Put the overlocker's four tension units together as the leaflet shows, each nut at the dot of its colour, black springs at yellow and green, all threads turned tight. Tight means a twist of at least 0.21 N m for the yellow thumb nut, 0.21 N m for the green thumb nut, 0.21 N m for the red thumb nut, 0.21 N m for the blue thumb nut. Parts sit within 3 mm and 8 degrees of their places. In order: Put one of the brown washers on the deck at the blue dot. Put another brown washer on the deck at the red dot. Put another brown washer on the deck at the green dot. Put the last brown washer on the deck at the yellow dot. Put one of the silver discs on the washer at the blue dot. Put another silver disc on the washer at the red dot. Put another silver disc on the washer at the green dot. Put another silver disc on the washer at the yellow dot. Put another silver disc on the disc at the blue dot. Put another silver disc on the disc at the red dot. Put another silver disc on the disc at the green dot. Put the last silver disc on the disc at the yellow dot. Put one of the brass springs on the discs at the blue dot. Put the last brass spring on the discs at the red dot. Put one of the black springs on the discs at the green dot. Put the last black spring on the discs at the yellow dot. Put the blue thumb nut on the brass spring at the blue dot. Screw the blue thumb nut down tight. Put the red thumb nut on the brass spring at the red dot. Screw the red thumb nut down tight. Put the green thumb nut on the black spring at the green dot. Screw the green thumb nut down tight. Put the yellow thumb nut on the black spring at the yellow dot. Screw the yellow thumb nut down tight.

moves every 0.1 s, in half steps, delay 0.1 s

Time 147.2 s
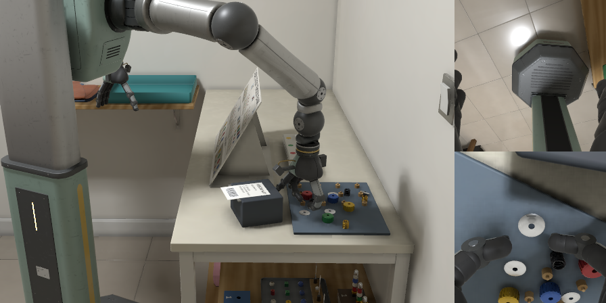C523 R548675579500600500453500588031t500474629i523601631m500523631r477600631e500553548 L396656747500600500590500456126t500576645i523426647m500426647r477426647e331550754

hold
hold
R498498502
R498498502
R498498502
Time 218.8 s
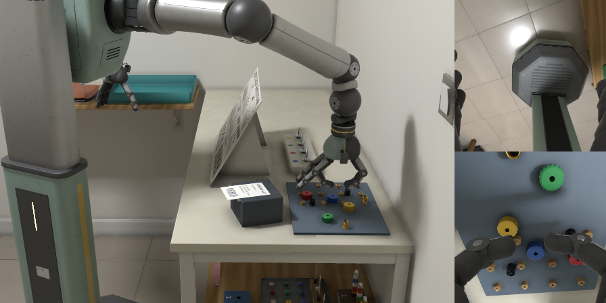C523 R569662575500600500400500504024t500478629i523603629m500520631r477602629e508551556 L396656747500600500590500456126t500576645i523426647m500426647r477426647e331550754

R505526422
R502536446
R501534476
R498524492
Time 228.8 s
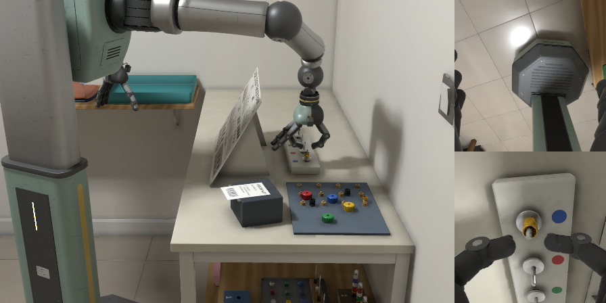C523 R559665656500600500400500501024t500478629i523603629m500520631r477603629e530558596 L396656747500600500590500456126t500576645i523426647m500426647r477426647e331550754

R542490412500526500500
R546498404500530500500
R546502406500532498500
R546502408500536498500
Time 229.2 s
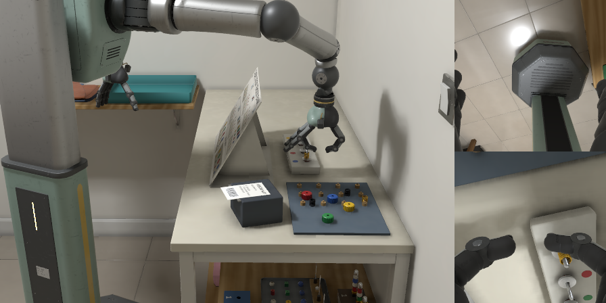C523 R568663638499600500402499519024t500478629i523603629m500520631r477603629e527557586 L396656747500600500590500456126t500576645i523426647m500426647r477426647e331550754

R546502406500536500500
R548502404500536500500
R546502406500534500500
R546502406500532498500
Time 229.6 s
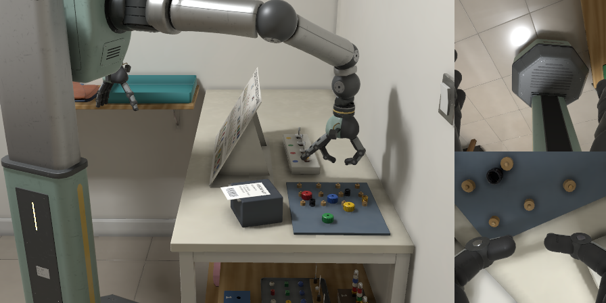C523 R579664618499600500410499544024t500478629i523603629m500520631r477603629e525556581 L396656747500600500590500456126t500576645i523426647m500426647r477426647e331550754

R546506408500526498500
R539514422500518500500
R528524441498510500500
R515526469498504498500
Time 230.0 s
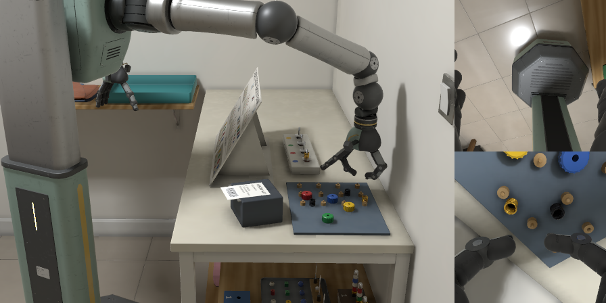C523 R589666599499600501421499561024t500478629i523603629m500520631r477603629e525557582 L396656747500600500590500456126t500576645i523426647m500426647r477426647e331550754

R502522490
R496512498
hold
hold
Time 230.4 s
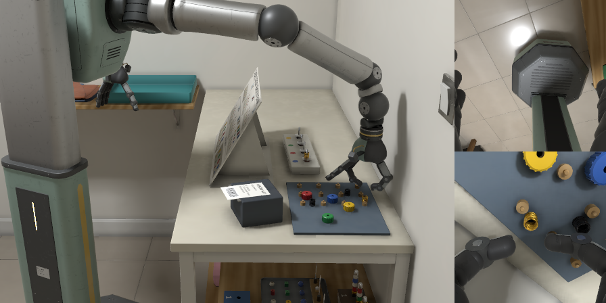C523 R591671595500600500422500562024t500478629i523603629m500520631r477603629e526559585 L396656747500600500590500456126t500576645i523426647m500426647r477426647e331550754

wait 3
R498496500
R498496500
R498496500
hold
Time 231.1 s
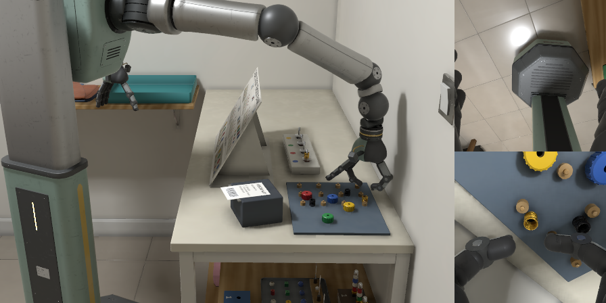C523 R591671595500600500422500562024t500478629i523603629m500520631r477603629e526559585 L396656747500600500590500456126t500576645i523426647m500426647r477426647e331550754

hold
R496510500
R494524502
R494528502
R496524500
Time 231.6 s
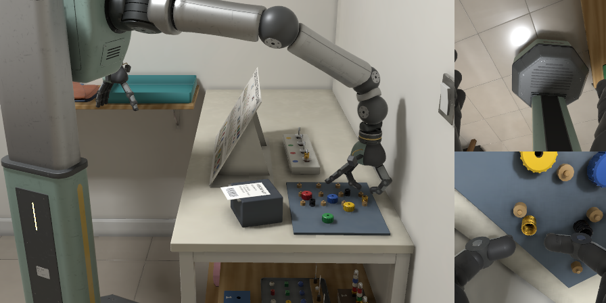C523 R591675596500600500422500562024t500478629i523603629m500520631r477603629e527560586 L396656747500600500590500456126t500576645i523426647m500426647r477426647e331550754

R496516498
R496510498
R498504498
hold
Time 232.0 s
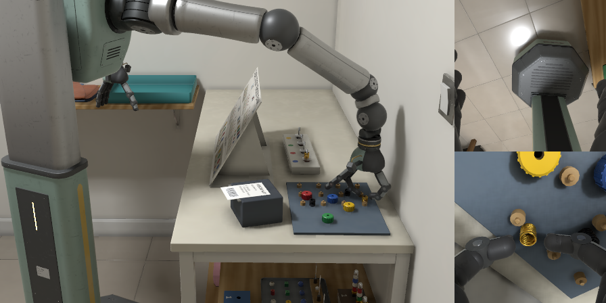C523 R590678595500600500422500562024t500478629i523603629m500520631r477603629e527562588 L396656747500600500590500456126t500576645i523426647m500426647r477426647e331550754

R498498500
Rt500502500m500498500
Rt500505500m500495500
Rt500505500m500495500
Rt500504500m500495500
Rt500503500m500495500
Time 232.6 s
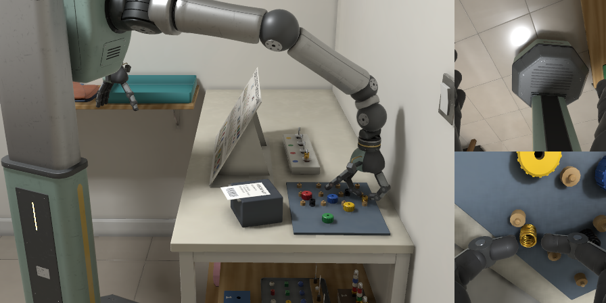C523 R591679596500600500422500562018t500481629i523603629m500516631r477603629e527562588 L396656747500600500590500456126t500576645i523426647m500426647r477426647e331550754

Rt500503500m500495500
Rt500504500m500495500
Rt500500499m500499499
Rt500501498i500498502m500497497r500497503
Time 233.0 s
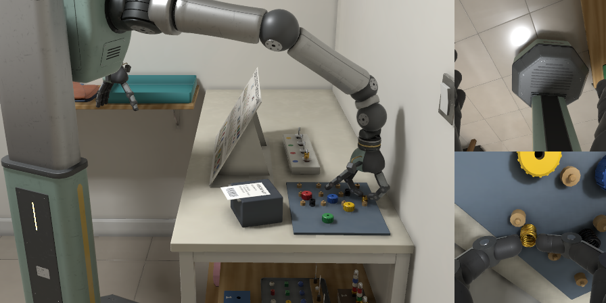C523 R591679596500600500422500562011t500484630i523603629m500512631r477603629e527562588 L396656747500600500590500456126t500576645i523426647m500426647r477426647e331550754

Ri500496503r500494505
Rt500502499i500495504m500496499r500494505
R496490498i500496503
R496482498i500494504r500495503
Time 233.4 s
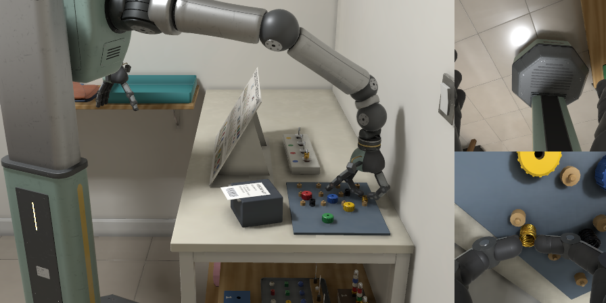C523 R591679596500600500422500562010t500484628i523599632m500511630r477598633e527562588 L396656747500600500590500456126t500576645i523426647m500426647r477426647e331550754

R496476498i500494504r500495503
R496472500t500503499i500495504r500495503
R498466500
R498464500
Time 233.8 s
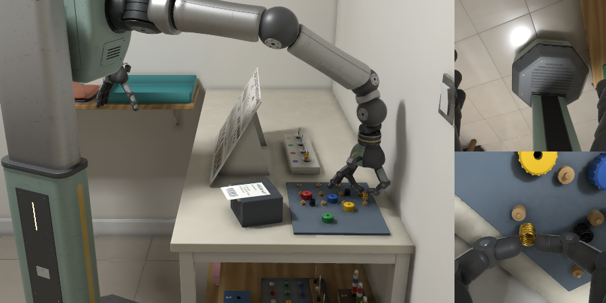C523 R590674595500600500422500562009t500484629i523593637m500511631r477592637e526560586 L396656747500600500590500456126t500576645i523426647m500426647r477426647e331550754

R496476500
hold
hold
hold
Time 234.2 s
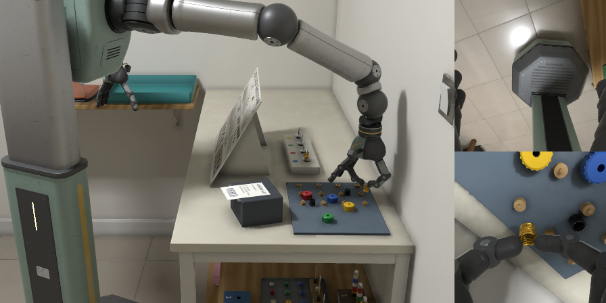C523 R590670596500600500422500562009t500484629i523592638m500511631r477591637e526558583 L396656747500600500590500456126t500576645i523426647m500426647r477426647e331550754

hold
hold
R496498498
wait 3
R498486498
R496476504
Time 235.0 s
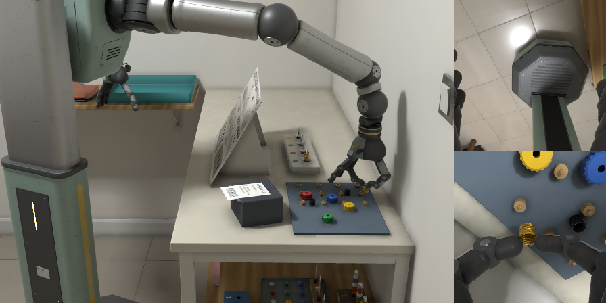C523 R590670595500600500422500562009t500484629i523592638m500511631r477591637e526558583 L396656747500600500590500456126t500576645i523426647m500426647r477426647e331550754

R485470527500494500500
R474472555500488500500
R465476578500484500500
R460482594500478500500
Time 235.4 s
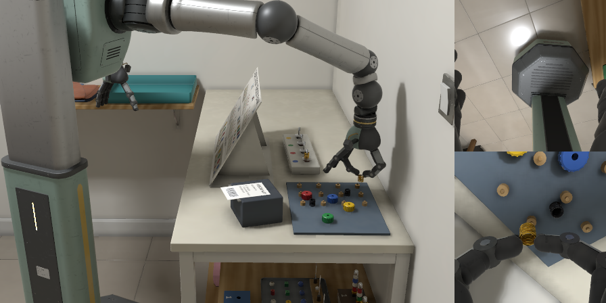C523 R587664603500600500418500557009t500484629i523592638m500511631r477591637e525556581 L396656747500600500590500456126t500576645i523426647m500426647r477426647e331550754

R456484600500472500500t500502499m500496497
R458486596500470500500
R456486600502466502500
R456488598500466502500
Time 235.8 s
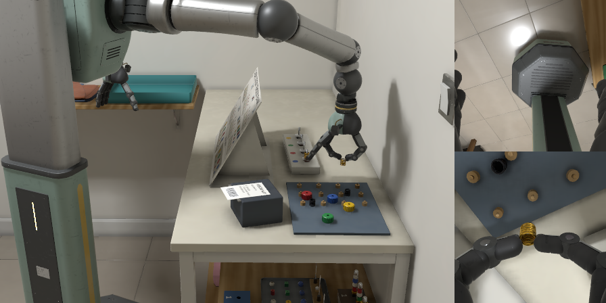C523 R578661625500600500408500539009t500484629i523592638m500511631r477591637e525556582 L396656747500600500590500456126t500576645i523426647m500426647r477426647e331550754

R456486600500468500500
R458486598500470500500
R458486596500470500500
R456486600502472500500e516504559
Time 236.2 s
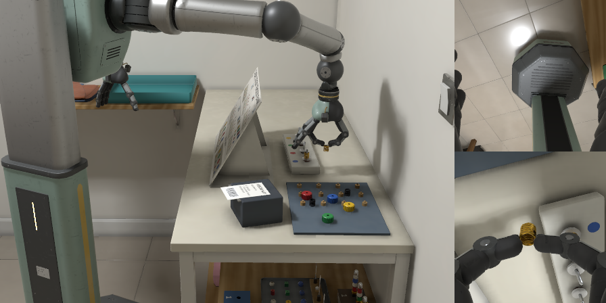C523 R569659647500600500401500516009t500484629i523592638m500511630r477591637e528557590 L396656747500600500590500456126t500576645i523426647m500426647r477426647e331550754

R456486600502478500500e515502565
R460488594500484500500e513504572
R461500582
R469508567500498500500
